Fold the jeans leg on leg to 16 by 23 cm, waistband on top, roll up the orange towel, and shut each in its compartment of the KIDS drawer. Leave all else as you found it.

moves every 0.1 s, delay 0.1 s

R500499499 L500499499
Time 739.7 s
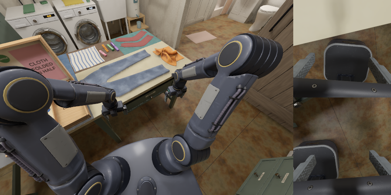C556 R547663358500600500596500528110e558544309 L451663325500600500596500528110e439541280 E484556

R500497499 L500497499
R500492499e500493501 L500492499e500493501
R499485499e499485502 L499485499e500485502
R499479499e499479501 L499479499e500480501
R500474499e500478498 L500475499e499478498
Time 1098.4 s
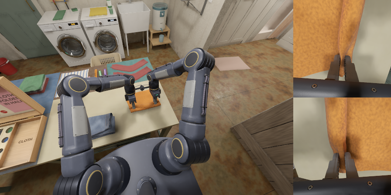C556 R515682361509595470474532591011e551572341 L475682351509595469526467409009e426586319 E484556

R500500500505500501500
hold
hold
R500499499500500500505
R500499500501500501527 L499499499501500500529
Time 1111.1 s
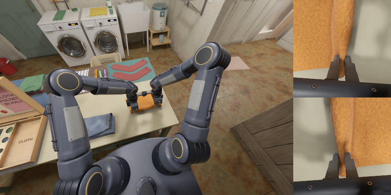C556 R516681356505599487472513595011e555563334 L477681345504599487528487405010e428573313 E484556

R499497504485500495506 L498497504485500495506
R498498504484500495500 L498498504484500495500
R498499505485500495506 L497499504484500496506
R498500505485500495500 L497500505485500496500
R498500505485500496500 L497500506485500496506
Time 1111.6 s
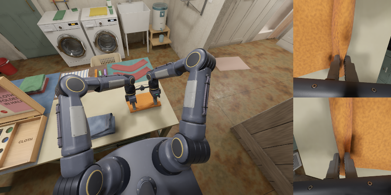C556 R515680359512591460474542587009e552574343 L476680347512590459526457413009e425587319 E484556

R498501506485500496500 L497501506485500496500
R498502507487500496506 L498502507487500496506
R498504508490500496500 L497504507490500497500
R498505507493500497500 L497505506494500498500
R498505505496500498500 L497505505496500499500
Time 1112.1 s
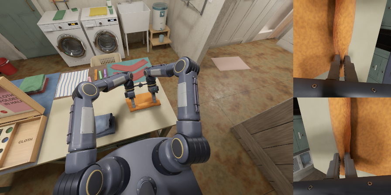C556 R514681363518577439478564574009e544589350 L475681351518577438522436426008e430603324 E484556

R499503503498500499500 L498504503
L499502500499500500500
hold
hold
R500499500503500501500 L500499500503500501500
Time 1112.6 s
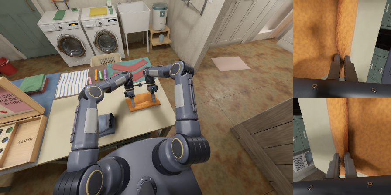C556 R514682364519574435480568571009e542593352 L474682353519574435521432429008e433608326 E484556

R499499500507500502500 L500498500507500502500
R499498500512500503500 L500497500511500503500
R499497501515500504500 L500497501514500504500
R499497501516500505500 L500498501516501504506
R499498501515500505500 L500498501516501504500
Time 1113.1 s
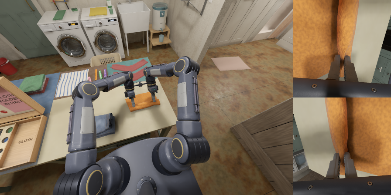C556 R513682365516583447477555580009e545585349 L474682354516583447524444420008e430599324 E484556

R499499501516500505500 L499498501516500505500
R499499502516500505500 L499499501515500505500
R499499501513500504500 L500500500513500503506
R499500500509500502506 L499500500509500502500
R499500500505500501500 L499499500505500501500
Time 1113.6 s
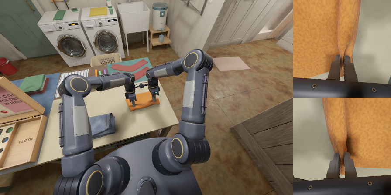C556 R513681366508596472473530592009e551573342 L474681355509595471526470408007e427585319 E484556

L499499500502500501500
L500500499
hold
hold
hold
hold
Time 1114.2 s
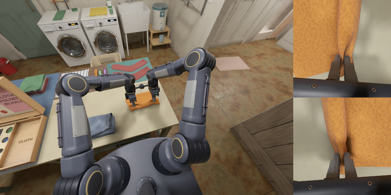C556 R513681366507597475473526593009e551572341 L474681355507597475527474407007e428583318 E484556

R499500502505500502529 L498499503506500502531
R498499506510500503500 L497499507511500503500
R497498508513500504500 L497499509513500503500
R496499508512500504500 L497500508512499503500
R498499505508500502500 L498499505508500502500
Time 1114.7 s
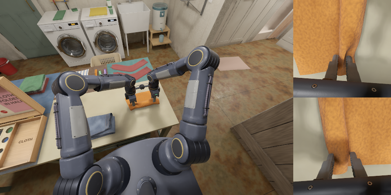C556 R512681369503599489472512595038e552569339 L473681358503599489528489405022e428579316 E484556

hold
hold
hold
hold
R500496499501500500504 L500496499501499501504
R500492499503500501500 L500492499503499502500e499495497
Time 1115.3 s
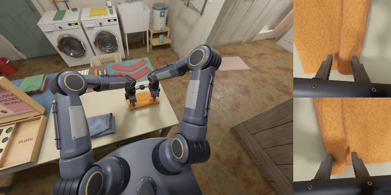C556 R512681370502600493472507596038e552567337 L473681359502600494528493404038e429577315 E484556

R500490499506500502500 L499489498506500502500e500489493
R501489498510500503500 L499489496509500503500e504482489
R503490495513500503500 L499490493513500504500
R504492492515500504500 L500492491515500504500
R504495491516500504500 L500495490516500505500
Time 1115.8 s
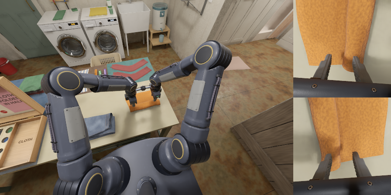C556 R513676369497599510472490596042e554560331 L473676357497599510528511405042e431568310 E484556

R503498491515500504500 L501498490515500505500
R502500493512500503500 L502500492512500503500
R501500494508500503500e479490491 L501501494508500502500
R501500494506500502500e489495495 L500501495506500502500
R502501494506500501500e500500499 L501501494506500502500
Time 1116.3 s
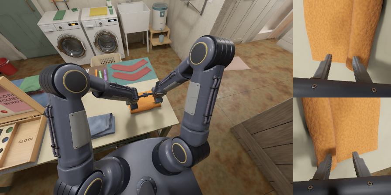C556 R514676366491595531474467591042e545551323 L473676354490594531527533409042e443558304 E484556

R502502493506500501500e508503503 L502501494507500502500
R502503493507500502500e516507508 L502501493507500502500
R500502496507500503500e518508508 L501502494506500502500
R498500498e512506505
Re504502502 L500500498
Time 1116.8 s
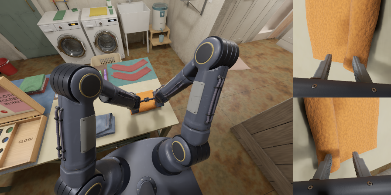C556 R515677363488590541475457587042e550552324 L474677351487590542525544414042e455555300 E484556

hold
hold
R500495499500500500495 L500496498500500500495
R500492498 L500492497499501499500
R501492494499500499500 L500492493
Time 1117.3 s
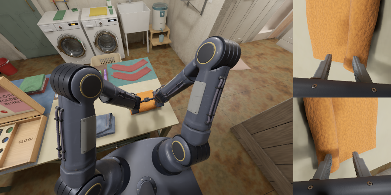C556 R515676363487590541475457587042e551552324 L474676351487590542525544414042e455555299 E484556

R502494491 L500494489498500499500
R504497487499500499500 L502497485
R506500485 L503500484
R505504484499500500500 L504505483
R504509486 L504508485
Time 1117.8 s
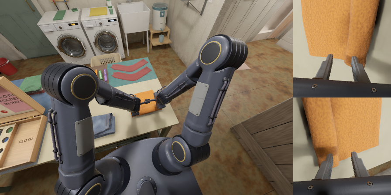C556 R517675358489591540474458587037e551549320 L475675345488591540526541413037e454552296 E484556

R502512492 L502512491
R500513498 L500514497
R498515500 L499516500
R499515501 L500515501
R499512501 L499512501
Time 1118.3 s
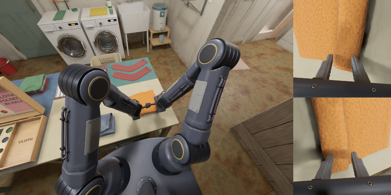C556 R517682355489591539474459588037e554555327 L476682342488591540525541413037e460555298 E484556

R499508501 L499508500
R499505500 L499504500
hold
L499502500499500500500
hold
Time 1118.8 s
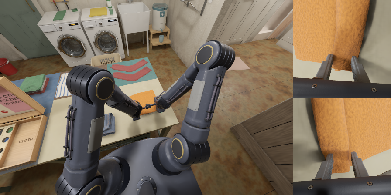C556 R517684356489591539474459588036e555559331 L476685343489591540525541413037e462558301 E484556

hold
hold
R499502499 L499501499
hold
R499501499
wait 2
R499501499500500500497 L499501499500500500497
R499501498
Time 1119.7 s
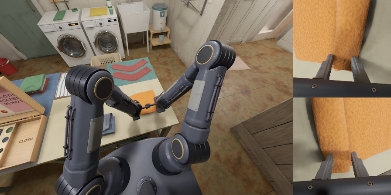C556 R517684356489591539474459588036e555558330 L476685343489591539526541412037e462558301 E484556

hold
R500501498500500501496 L499501498501500500497
R500501499500500501497
L499501499500500500497
R499501499501500500497
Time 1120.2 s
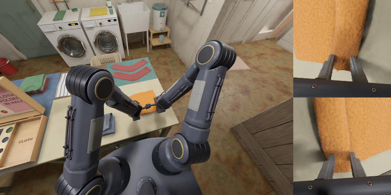C556 R517684355488591539474459588030e555559330 L476685342489591540526541412032e462558300 E484556

L499501500500500500497
R499500499500500500497
R499500500 L499501499500500500497
R499501500500500500497
L499501499500500501497
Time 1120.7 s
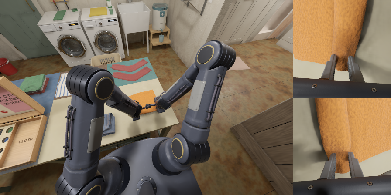C556 R517684355488591539474459588024e555559330 L476685342489591539526541412023e462558301 E484556

R500500499500500500497
L499501500500500500497
R500501500500500500497
hold
R500501499500500500497
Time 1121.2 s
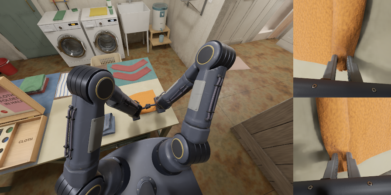C556 R517684356488591539474459588016e555559331 L476685343489591539525541412019e462558301 E484556

hold
R500501499500500500497 L499501500
hold
R499501500500500499497
L499501499
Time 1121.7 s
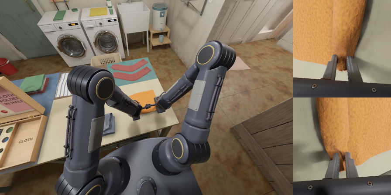C556 R517684356488591540475459587012e556559331 L476685343489591539525541412019e462559301 E484556

R499501499500500500497
hold
hold
L499502499
hold
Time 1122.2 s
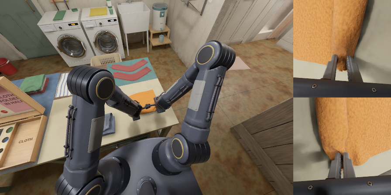C556 R517684356488591540475458587004e555559331 L476685343489591539525541412019e462559301 E484556

R500502498499500500508 L499501498
R500502497
hold
L500502498
R501502497
hold
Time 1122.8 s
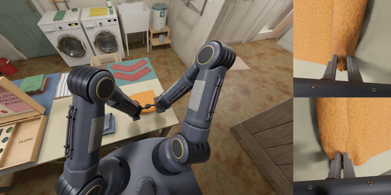C556 R517684356488591540475458587005e556559331 L476686343489591539525541412019e462559301 E484556

L500501497
R500502497 L500502497
R500502496
L499502498500500500497
L499502497500500500496
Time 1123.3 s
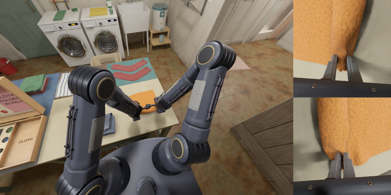C556 R517684355488591540475458587005e556559331 L476686342489591539525541412019e463559301 E484556

L500502498500500500508
hold
L499501499499500500497
hold
hold
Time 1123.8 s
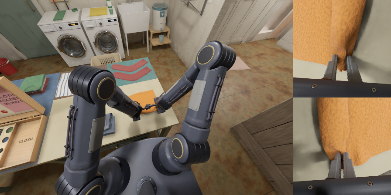C556 R517684355488591540475458587005e556559331 L476686342489591539525541412018e463559301 E484556

L500501498500500500508
L500501498500500500508
hold
L499501499500500500508
hold
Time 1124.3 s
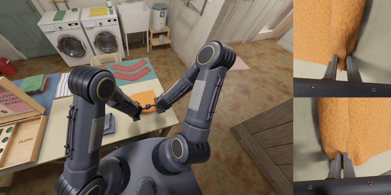C556 R517684355488591540475458587005e556559331 L476686342489591539525541412017e463559301 E484556

hold
R500502498500500499504 L499501499500500500504
hold
R500501497499500500500
L499501499500500500504
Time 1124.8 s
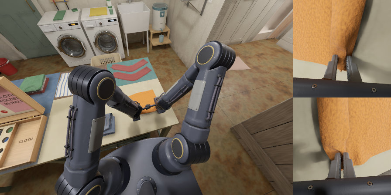C556 R517684355489591541474458587005e556560331 L476686342489591540525541412015e463559301 E484556

hold
hold
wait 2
Re503503502 L499501498
Re510507503
Re516510504 L500501499499499500504
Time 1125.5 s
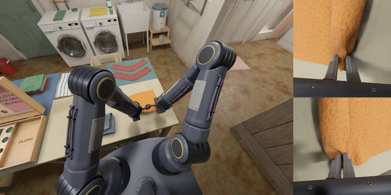C556 R517684355488591540475458587004e557560331 L476686342489591540525541412014e463559301 E484556

Re518511504
R501502498499500499500e516510503 L499500499499500500500
R501501498496500498500e503500499 L498499499497500499500
R501499498492500497500 L499497499494500498500
R500497498490500496500 L499495500491500498500
